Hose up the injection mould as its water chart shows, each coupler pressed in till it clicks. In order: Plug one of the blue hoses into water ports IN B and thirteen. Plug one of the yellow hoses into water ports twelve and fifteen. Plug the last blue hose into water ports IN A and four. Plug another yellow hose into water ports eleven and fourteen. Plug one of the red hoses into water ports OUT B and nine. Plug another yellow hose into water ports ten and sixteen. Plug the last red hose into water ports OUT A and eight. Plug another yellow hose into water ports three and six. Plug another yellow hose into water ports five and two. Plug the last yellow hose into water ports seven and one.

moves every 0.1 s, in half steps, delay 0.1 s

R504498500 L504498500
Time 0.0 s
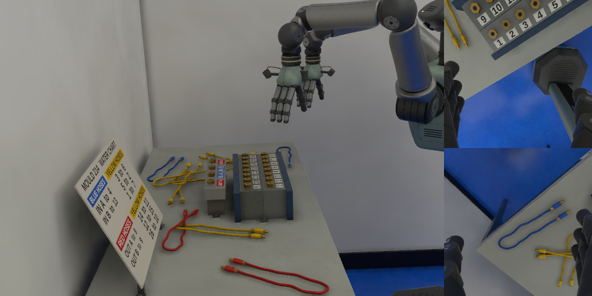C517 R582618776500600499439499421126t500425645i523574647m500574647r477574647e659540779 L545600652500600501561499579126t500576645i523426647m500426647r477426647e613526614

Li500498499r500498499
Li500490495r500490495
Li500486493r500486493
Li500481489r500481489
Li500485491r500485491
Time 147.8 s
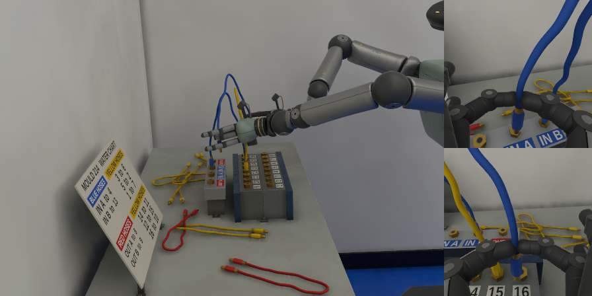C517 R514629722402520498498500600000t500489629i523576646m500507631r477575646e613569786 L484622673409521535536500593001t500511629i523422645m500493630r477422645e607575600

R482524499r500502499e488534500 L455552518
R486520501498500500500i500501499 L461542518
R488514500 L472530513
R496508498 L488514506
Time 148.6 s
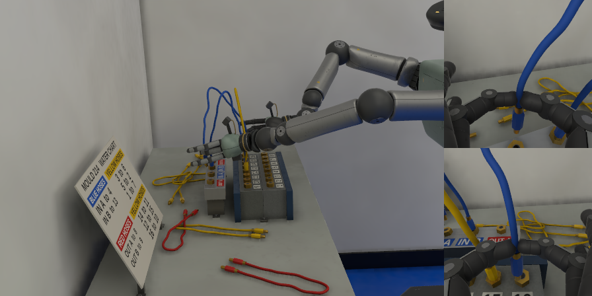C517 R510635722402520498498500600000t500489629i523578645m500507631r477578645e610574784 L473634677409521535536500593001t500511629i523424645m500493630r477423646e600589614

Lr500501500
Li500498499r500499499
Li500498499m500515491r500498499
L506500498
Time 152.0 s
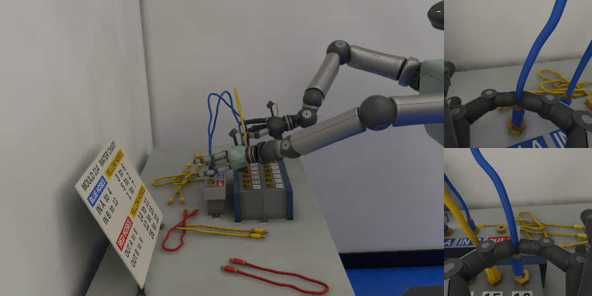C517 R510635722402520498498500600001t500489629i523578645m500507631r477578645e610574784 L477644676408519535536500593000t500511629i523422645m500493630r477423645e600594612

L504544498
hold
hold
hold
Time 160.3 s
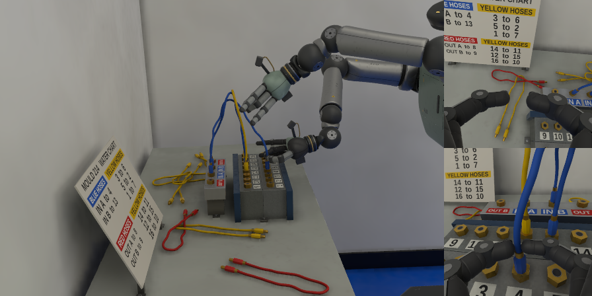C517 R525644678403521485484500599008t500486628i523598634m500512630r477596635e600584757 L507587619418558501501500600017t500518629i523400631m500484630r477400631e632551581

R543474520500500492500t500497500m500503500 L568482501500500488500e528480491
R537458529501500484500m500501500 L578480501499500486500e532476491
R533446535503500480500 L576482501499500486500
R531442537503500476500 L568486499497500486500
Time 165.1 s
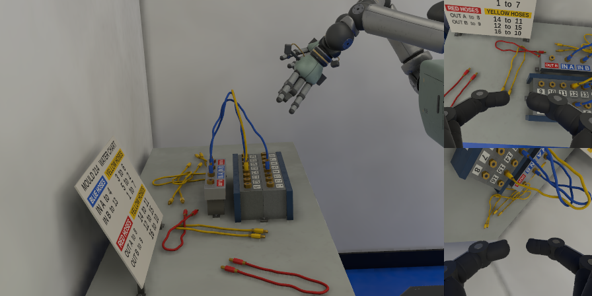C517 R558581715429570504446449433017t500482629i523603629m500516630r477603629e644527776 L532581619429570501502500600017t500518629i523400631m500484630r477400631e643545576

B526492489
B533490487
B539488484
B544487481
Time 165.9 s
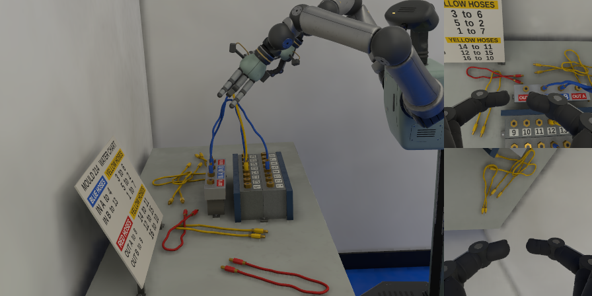C517 R528582740430571510439449439017t500482629i523603629m500516630r477603629e621527792 L492582648429570508511500599017t500518629i523400631m500484630r477400631e602545593

B557482476
B557482477
B556483477
B554484478
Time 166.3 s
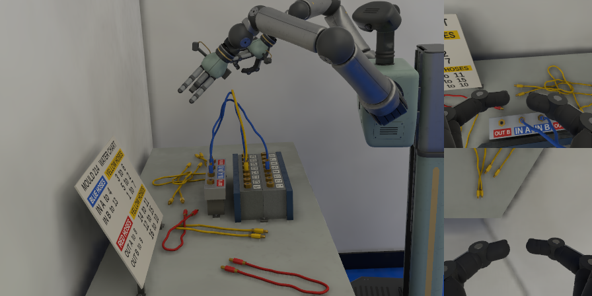C517 R506582762431571515435449444017t500482629i523603629m500516630r477603629e604527806 L464582672430571513518500598017t500518629i523400631m500484630r477400631e571545609

B551485479
B545486481
B541487483
B535489486
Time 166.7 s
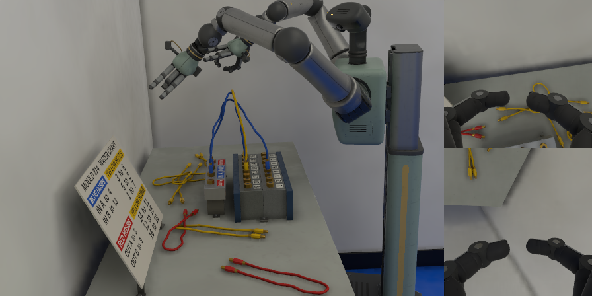C517 R490582781432571520432449448017t500482629i523603629m500516630r477603629e589527819 L442582693431571517524500597017t500518629i523400631m500484630r477400631e544545625

B529491488
B521494491
B514496494
hold
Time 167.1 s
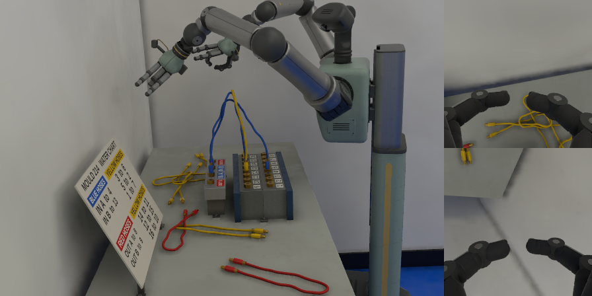C517 R482582792433571522430449450017t500482629i523603629m500516630r477603629e581526828 L431582706432571519528500596017t500518629i523400631m500484630r477400631e529545635

hold
hold
hold
hold
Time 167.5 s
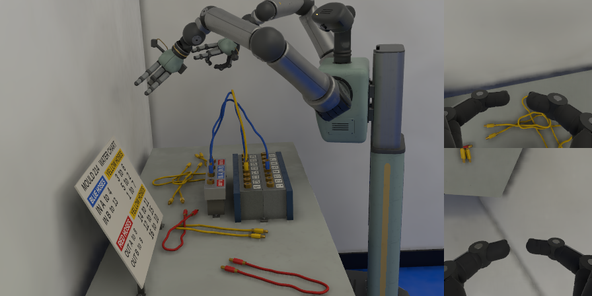C517 R482581791433571522430449450017t500482629i523603629m500516630r477603629e581526829 L432581706432570520528500596017t500518629i523400631m500484630r477400631e527545636

hold
hold
hold
hold
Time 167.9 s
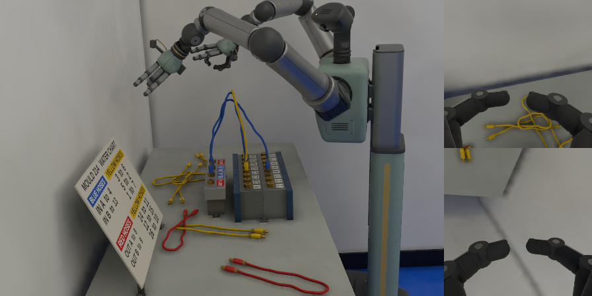C517 R481582792433571522430449450017t500482629i523603629m500516630r477603629e580527828 L431582706432571520528500596017t500518629i523400631m500484630r477400631e527545636

hold
R498518492498500490500
R493542480493500480500
R489562468491500470500e447512468
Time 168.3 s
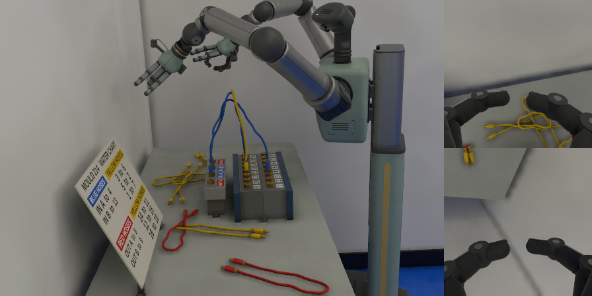C517 R481585790436574521428452451017t500482629i523603629m500516630r477603629e579527828 L431582706432570520528500596017t500518629i523400631m500484630r477400631e527545636

R489574462491502464500e448506450
R489586462491502462500e440514448
R489592464489500464500e430532461
R491600470489500468500e429544475
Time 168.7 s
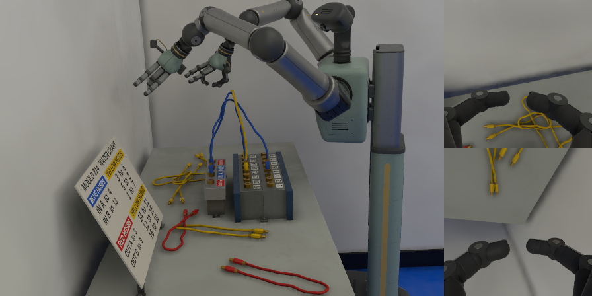C517 R479602782458589516417469454017t500482629i523603629m500516630r477603629e568529818 L431582706432571520528500596017t500518629i523400631m500484630r477400631e527545636

R493608478491500472500e431550481
R495614484493500478500e435556489
R496618488493500482500e436566497
R498618490495500484500e440572502
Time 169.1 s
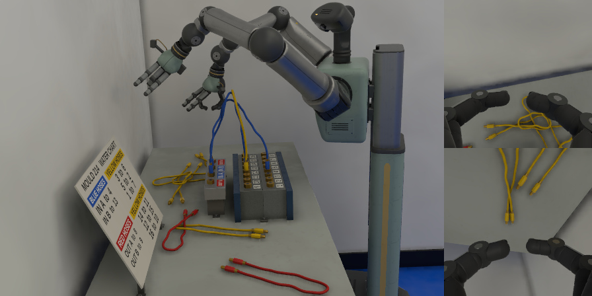C517 R477627777477597511412484456017t500482629i523603629m500516630r477603629e553539814 L431582706432571520528500596017t500518629i523400631m500484630r477400631e527545636

R500618494495500486500e444572500
R500610496496500488500e454566498
R500598496496500492500e462560494
R502576498498500494500
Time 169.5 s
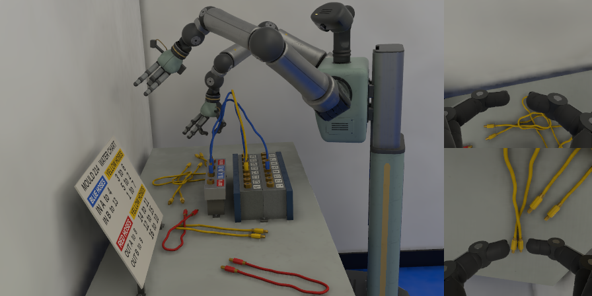C517 R476652776488599508410492456017t500482629i523603629m500516630r477603629e542554813 L431582706432571520528500596017t500518629i523400631m500484630r477400631e527545636

R500550500498500496500
R502524500
R504508500
R502498500500500500500
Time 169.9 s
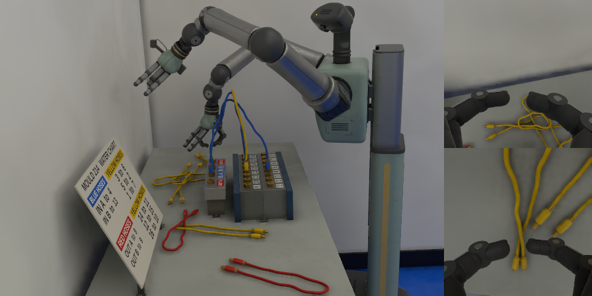C517 R476662775490599507410495456017t500482629i523603629m500516630r477603629e538561813 L431582706432571520528500596017t500518629i523400631m500484630r477400631e527545636

R502498502
hold
hold
hold
R504518492500512500500
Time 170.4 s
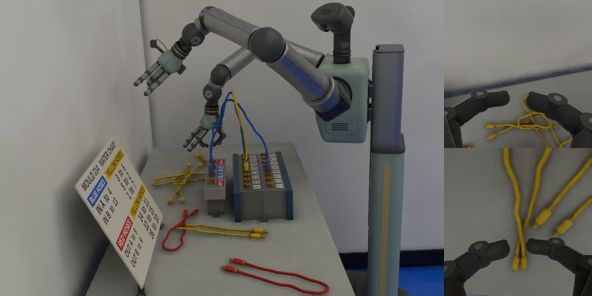C517 R476662775491599507410495456017t500482629i523603629m500516630r477603629e537562812 L431582706432571520528500596017t500518629i523400631m500484630r477400631e527545636

R503538486500522500500
R501550484500524500500
R502550488500518502500
R502550494500510502500e486532489
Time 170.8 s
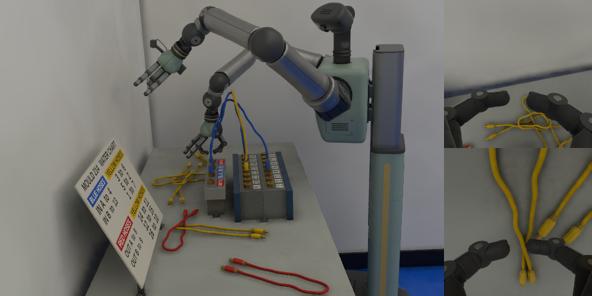C517 R476670772492599509405495470017t500482629i523603629m500516630r477603629e534567810 L431582706432571520528500596017t500518629i523400631m500484630r477400631e527545636

R504550500e488530490
R504548502
R504542500
R502524500
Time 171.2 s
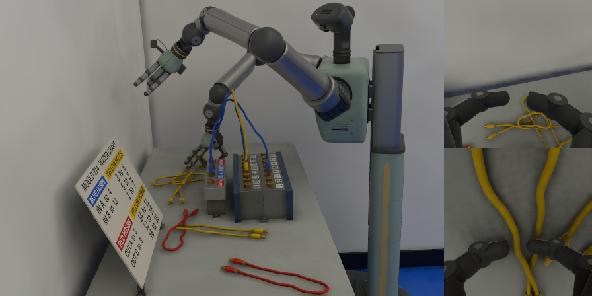C517 R476681772492599509404495472017t500482629i523603629m500516630r477603629e532574809 L431582706432571520528500596017t500518629i523400631m500484630r477400631e527545636

Rt500502500m500500502
R506512502500500498500t500505501m500503503
hold
Rt500504501
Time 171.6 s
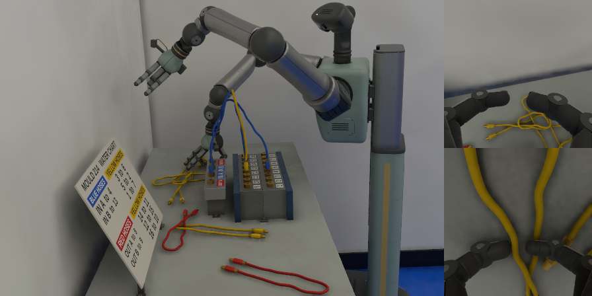C517 R475682772491599509404494473013t500485628i523603629m500515628r477603629e531575809 L431582706432570520528500596017t500518629i523400631m500484630r477400631e527545636

Rt500503501
Rt500503501m500503503
hold
Rt500503500
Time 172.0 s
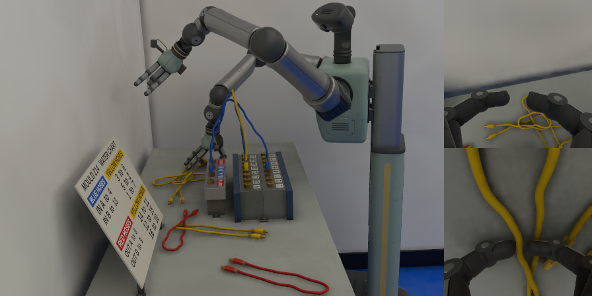C517 R475682772491599509404494473009t500489628i523603629m500516628r477603629e531575809 L431582706432571520528500596017t500518629i523400631m500484630r477400631e527545636

Rt500503500
Rm500503503
Rt500503500
hold
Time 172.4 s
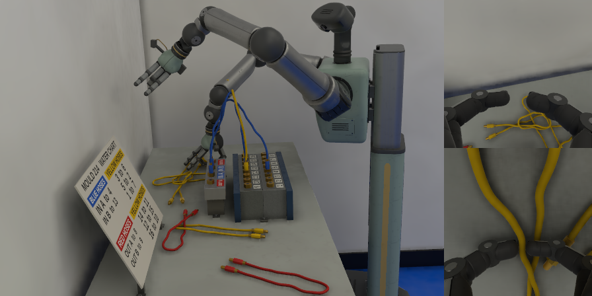C517 R475682772491599509404494473007t500492628i523603629m500516627r477603628e531575809 L431582706432571520528500596017t500518629i523400631m500484630r477400631e527545636

Rt500502501
Rt500502501m500504504
Rt500503501
hold
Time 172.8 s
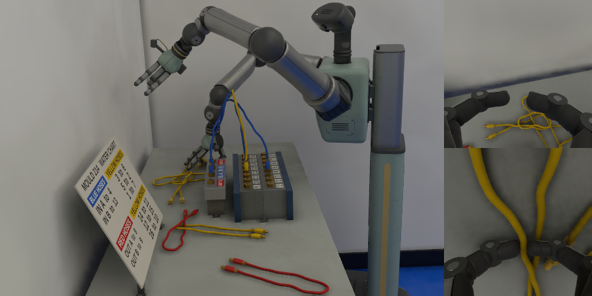C517 R476682772491599509404494473006t500493628i523603629m500517627r477603628e531575809 L431582706432571520528500596017t500518629i523400631m500484630r477400631e527545636

Rt500503500m500503503
Rt500498500
Rt500500499i500499501m500499502r500499501
Rt500502498i500496503m500496501r500497503
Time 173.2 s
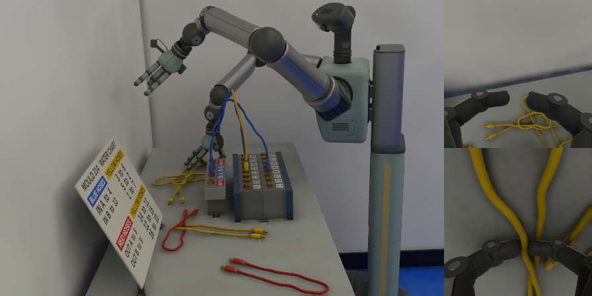C517 R476682772491599509404494473005t500494628i523603629m500517627r477603628e531575809 L431582706432571520528500596017t500518629i523400631m500484630r477400631e527545636

Rt500504498i500492506m500495500r500494505
Rr500494505
Rt500503498i500494505r500494505
Ri500493505r500494505
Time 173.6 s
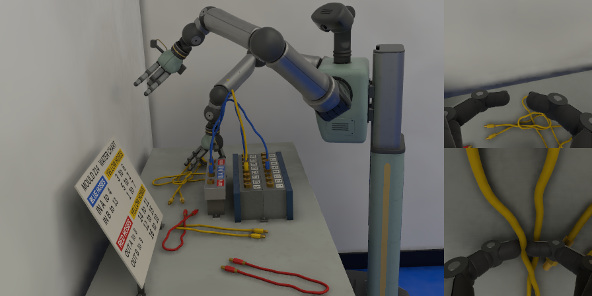C517 R475682772490599509404493473003t500494628i523596634m500515627r477601630e531575809 L431582706432571520528500596017t500518629i523400631m500484630r477400631e527545636

hold
R506506502t500505497i500493504m500494499r500494505
R506482502t500510493i500493504m500486494r500494505
R508456502498502494500t500515489i500493504m500478488r500494505
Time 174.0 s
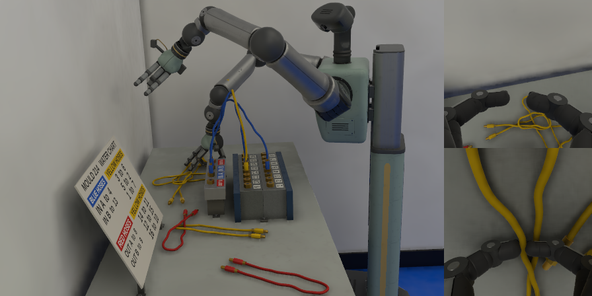C517 R475682772490599508404493473003t500494628i523593637m500515627r477600631e532575809 L431582706432571520528500596017t500518629i523400631m500484630r477400631e527545636

R514438503494508490500t500516488i500493504m500478487r500494505
R524438509490514488500i500494503r500493505e517470525
R537458513488520490500t500516488i500494503m500478487r500493504e517480535
R545478516490526492500i500495503r500493504
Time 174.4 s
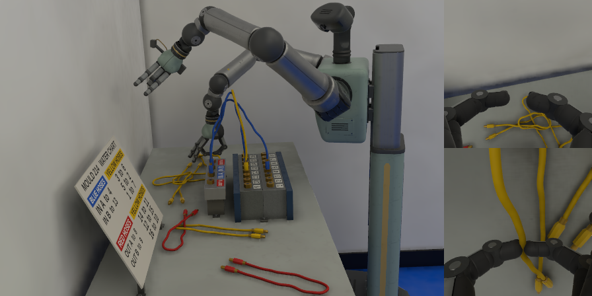C517 R479670773497600503402497480000t500496628i523584642m500514627r477591638e534570813 L431582706432571520528500596017t500518629i523400631m500484630r477400631e527545636

R549496516494530496500i500496502r500493504
R549510516498530498500i500496502r500493504
R545530512500526498500r500493504
R536546511500522498500
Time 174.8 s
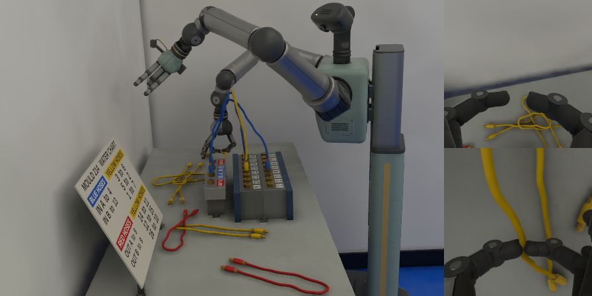C517 R489670776500600500400500502000t500496628i523579644m500514627r477583643e538569823 L431582706432571520528500596017t500518629i523400631m500484630r477400631e527545636

R522552507500514500500r500496501
R510546506500506500500e492524500
R506526502t500516487r500499500e494512496
Rm500478487
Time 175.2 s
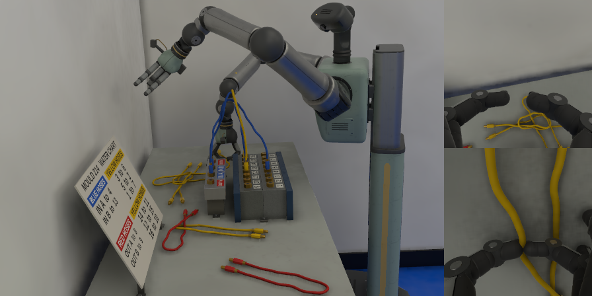C517 R493679777499600500401499510000t500496628i523579644m500513627r477579644e537575827 L431581706432571520528500596017t500518629i523400631m500484630r477400631e527545636

R502512504500502496500
Rr500497502
R502510504
Rt500515488
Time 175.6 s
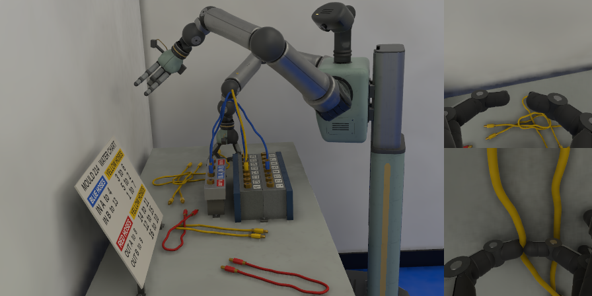C517 R493680777497600500401497511000t500497628i523580644m500513627r477580644e538575827 L431582706432571520528500596017t500518629i523400631m500484630r477400631e527545636

Rt500509492i500505498m500483492r500504498
Rt500496498i500512494m500494499r500510494
Rt500487500i500516491m500502503r500520487
Rt500486500i500517489m500504503r500517488
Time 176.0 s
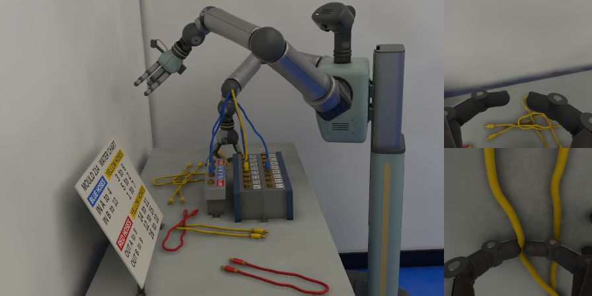C517 R493680777497600500401497511001t500493628i523588640m500512627r477587640e538575827 L431582706432571520528500596017t500518629i523400631m500484630r477400631e527545636

Rt500488500i500513490m500505503r500512491
Rt500494501i500510491r500506495
Rt500499500i500503497m500501500
Rt500501500r500501499
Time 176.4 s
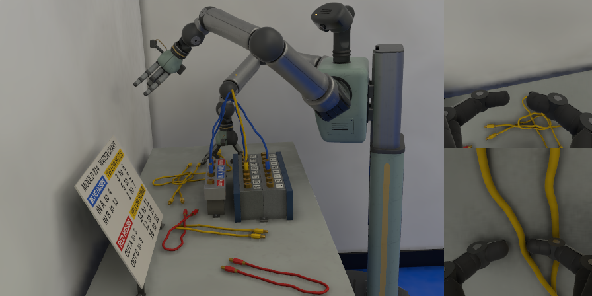C517 R493681777500600500401500511019t500481629i523603628m500517631r477602629e537576827 L431582706432571520528500596017t500518629i523400631m500484630r477400631e527545636

hold
R502494502
R502470502
R502444500i500503497
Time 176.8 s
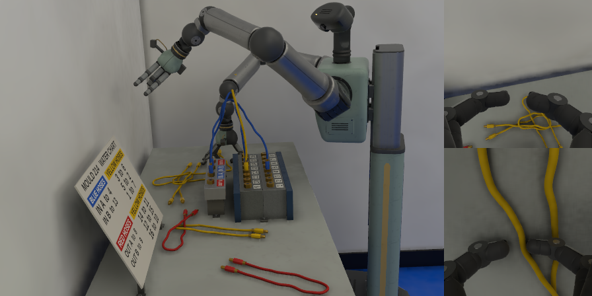C517 R493680778500600500401500511017t500482629i523601631m500517630r477603629e537576827 L431582706432571520528500596017t500518629i523400631m500484630r477400631e527545636

R502426500
R504424502
R502434502e514460495
R502450500
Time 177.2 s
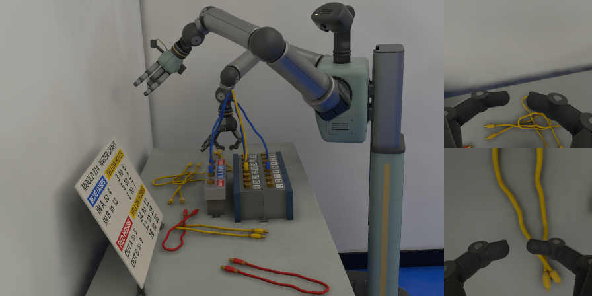C517 R493665777500600500401500511017t500482629i523601631m500517630r477603629e540568828 L431582706432571520528500596017t500518629i523400631m500484630r477400631e527545636

R502472500
hold
R502498502
hold
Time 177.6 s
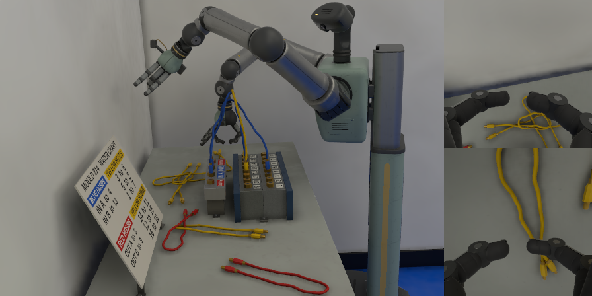C517 R493660777500600500401500511017t500482629i523601631m500517630r477603629e542564827 L431582706432571520528500596017t500518629i523400631m500484630r477400631e527545636

R502498504500498500500
R500500512502488502500
R497502522506478504500
R495504526506472506500
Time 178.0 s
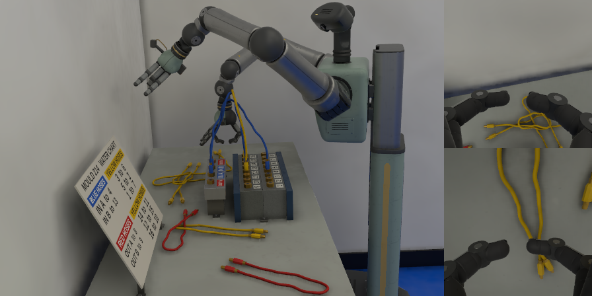C517 R492660779499600501400499505017t500482629i523601631m500517630r477603629e542564828 L431582706432571520528500596017t500518629i523400631m500484630r477400631e527545636

R493502528506470506500
R493502530508470506500
R495502528508470504500
R497502524508474504500
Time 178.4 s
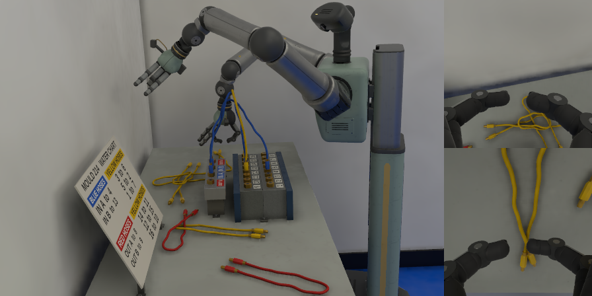C517 R490661785494600506402496483017t500482629i523601631m500517630r477603629e543562829 L431582706432571520528500596017t500518629i523400631m500484630r477400631e527545636

R497502520506480504500e504492498
hold
hold
R502498500500500500500
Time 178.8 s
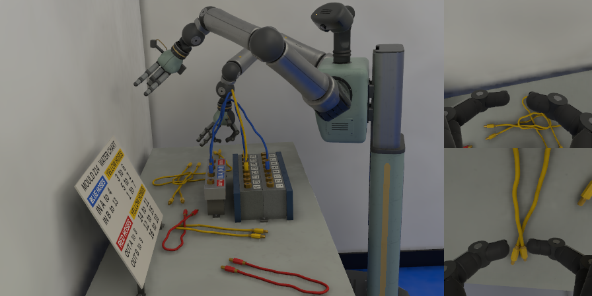C517 R489661788492599509404495471017t500482629i523601631m500517630r477603629e544560829 L431582706432571520528500596017t500518629i523400631m500484630r477400631e527545636

hold
R502502502
R502522500
R502544496
R500556496
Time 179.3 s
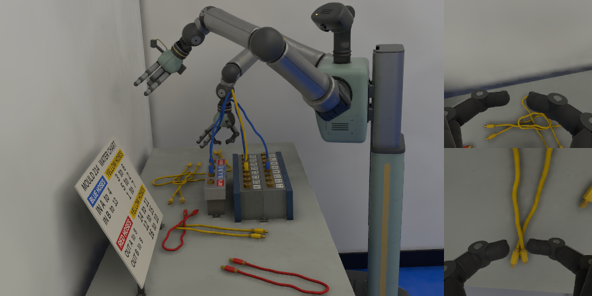C517 R489665788492599509404495471017t500482629i523601631m500517630r477603629e544562828 L431582706432571520528500596017t500518629i523400631m500484630r477400631e527545636

R500558496
R502554496e482532491
R502546498e486526493
R502538502e488528496
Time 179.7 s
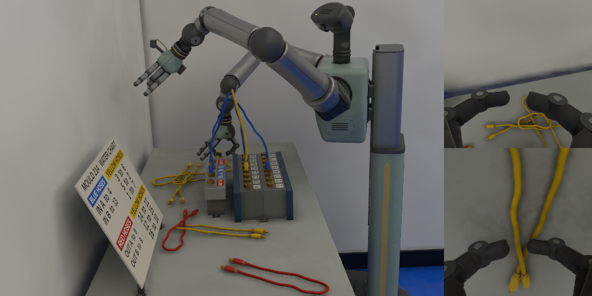C517 R489677787492599509404495471017t500482629i523601631m500517630r477603629e540569827 L431582706432571520528500596017t500518629i523400631m500484630r477400631e527545636

R502534502e490524496
R502520500
hold
Rt500503501i500502498m500498502
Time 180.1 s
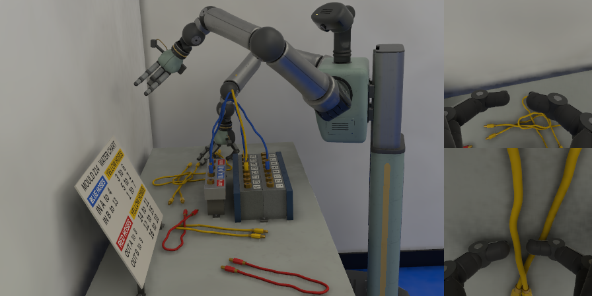C517 R488682787491599509404494471016t500482628i523601631m500516629r477603629e538572826 L431582706432570520528500596017t500518629i523400631m500484630r477400631e527545636

Rt500504501m500497502
hold
R506510502t500503501m500502501
Rt500503501m500502501
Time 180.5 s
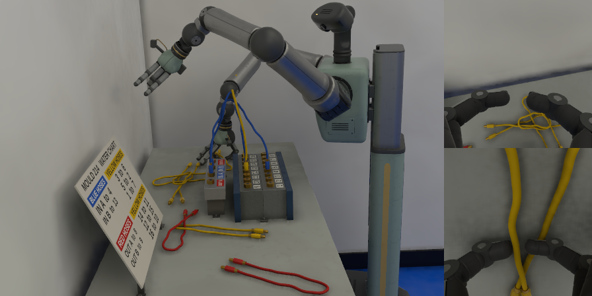C517 R488682787491599509404494471012t500486628i523600632m500515629r477603629e538572827 L431582706432571520528500596017t500518629i523400631m500484630r477400631e527545636

hold
Rt500503501
Rm500501502
Rt500502501
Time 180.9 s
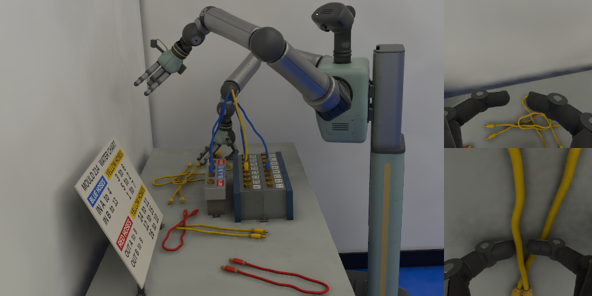C517 R488682787491599509404494471010t500489628i523600632m500516629r477603629e538572827 L431582706432571520528500596017t500518629i523400631m500484630r477400631e527545636

Rt500502501
Rt500502501
Rt500502501
Rt500502501
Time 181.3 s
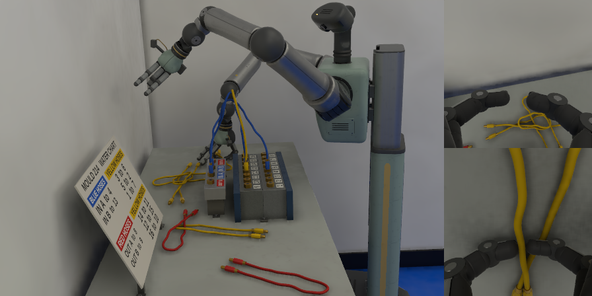C517 R488682787491599509404494471007t500492628i523600632m500516629r477603629e538572827 L431582706432571520528500596017t500518629i523400631m500484630r477400631e527545636

Rt500502501
Rt500502501
Rt500502501
Rt500503501
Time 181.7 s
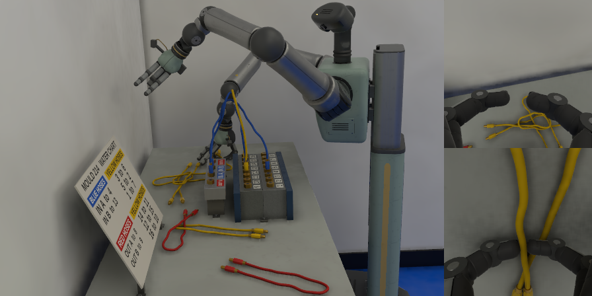C517 R488682787491599509404494471005t500494628i523600632m500517629r477603629e538572827 L431582706432571520528500596017t500518629i523400631m500484630r477400631e527545636

hold
Rm500501502
Rt500498500m500500501
Rt500500499i500501499m500496499r500498502
